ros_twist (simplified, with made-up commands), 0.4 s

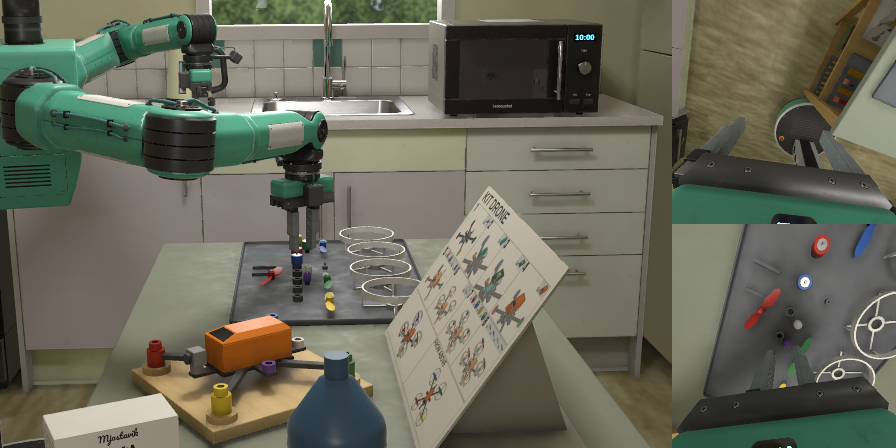R 529 -310 873, -1 0 -100, 93 37 -1, 27. L 418 277 1023, 0 0 -100, 0 -100 0, 110. Base. Camera 158 -2013 1341, 24 94 -24, 97 -25 -1

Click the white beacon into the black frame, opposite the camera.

right_twist: {linear: {x: 0.038, y: 0.079, z: -0.040}, angular: {x: 0.00, y: 0.01, z: 0.09}}
right_gripper: {position: 0.027}
left_twist: {linear: {x: 0.000, y: 0.001, z: 0.000}, angular: {x: 0.00, y: 0.00, z: 0.00}}
left_gripper: {position: 0.110}
cmd_vel: {linear: {x: 0.000, y: 0.000}, angular: {z: 0.000}}
